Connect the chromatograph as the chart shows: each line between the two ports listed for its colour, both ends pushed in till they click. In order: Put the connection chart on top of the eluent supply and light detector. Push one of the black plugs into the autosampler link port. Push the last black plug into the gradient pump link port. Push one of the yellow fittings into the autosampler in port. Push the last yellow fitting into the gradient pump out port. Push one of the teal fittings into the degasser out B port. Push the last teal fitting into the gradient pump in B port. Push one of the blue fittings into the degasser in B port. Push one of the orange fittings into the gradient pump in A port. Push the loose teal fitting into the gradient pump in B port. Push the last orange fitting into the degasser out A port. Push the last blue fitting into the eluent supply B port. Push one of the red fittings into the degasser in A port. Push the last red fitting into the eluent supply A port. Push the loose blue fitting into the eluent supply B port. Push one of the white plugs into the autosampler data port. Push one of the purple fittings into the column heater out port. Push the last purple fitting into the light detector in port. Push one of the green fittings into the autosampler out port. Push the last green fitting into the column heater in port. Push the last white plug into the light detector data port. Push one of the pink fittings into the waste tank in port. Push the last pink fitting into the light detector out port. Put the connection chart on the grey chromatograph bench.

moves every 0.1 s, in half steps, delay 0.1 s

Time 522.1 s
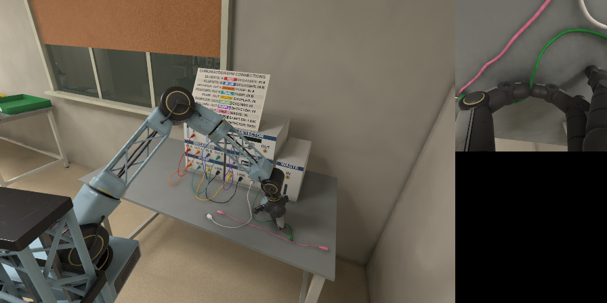C527 R564691451521596521470485594000t500488658i530596676m500505660r470592677e458555440

Rt500511493i500497501m500483489r500501500
Rt500512492i500498501m500481487r500502499
R503504503497500500500t500515491m500478484r500502499
R518500511497506500500t500516490m500476482
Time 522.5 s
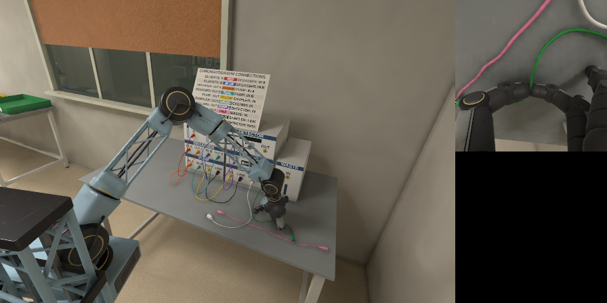C527 R565691451520596521471485594000t500488658i530596675m500505660r470593677e458555440

R533500519496512498500i500498501
R544502526497518497500
R544504526497518497500
R543508521497516497500
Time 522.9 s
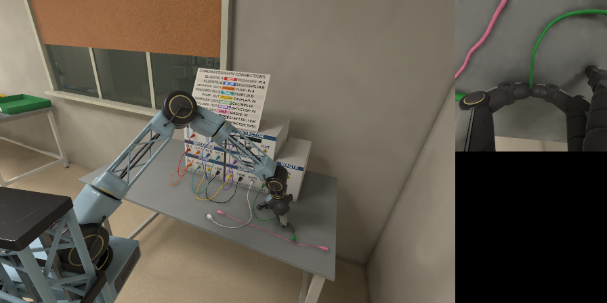C527 R573690455523596518481486597000t500488658i530597675m500505660r470594677e460562445

R530508516499512498500
R515508508499508498500
hold
hold
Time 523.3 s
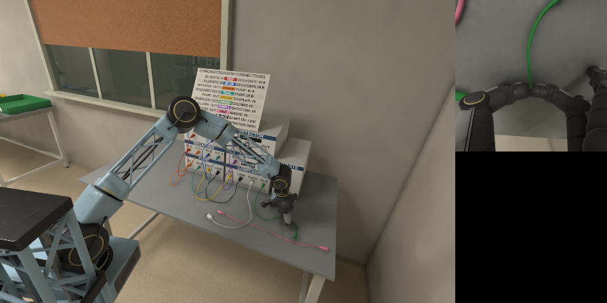C527 R576691457523596518485485598000t500488658i530598674m500505660r470594677e462565446

R500504500496502498500
R500504500
hold
Rt500514491i500498501m500478484r500502499
Rt500501499i500508496m500494496r500512494
Rt500483504i500510494m500520505r500517491
